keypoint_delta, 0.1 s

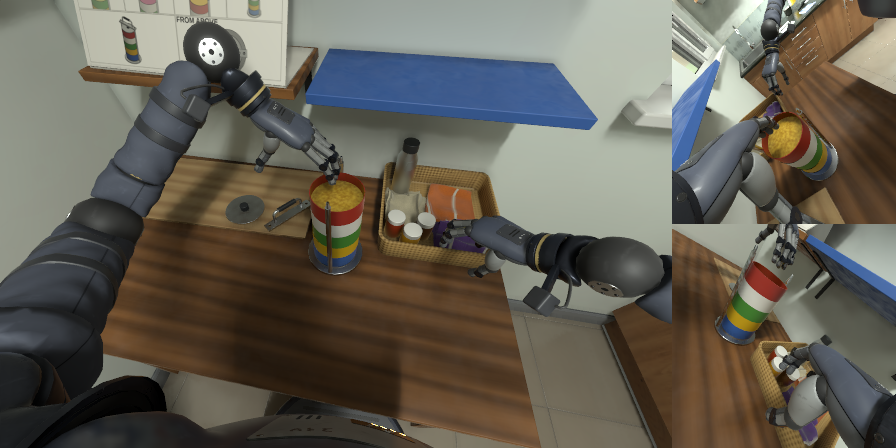R 246 449 270, -14 97 20, -54 -24 80, 59, tips 15 10 125, 24 84 126, 7 84 126, -10 40 66, -21 39 60. L -78 341 384, -1 100 -1, -98 -1 20, 96, tips 15 26 115, 21 -120 115, 4 -120 117, -12 -121 113, -28 -116 93. Base. Head 8 52. Camera 596, 0 79 62, 100 0 0

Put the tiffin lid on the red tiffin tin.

R499500500500499500500499500t500500500i500500500m500500500r500500500l500500499 L462502508502501498503499508t500495503i500502501m500502501r500504503l500502502 B500500500 E501500
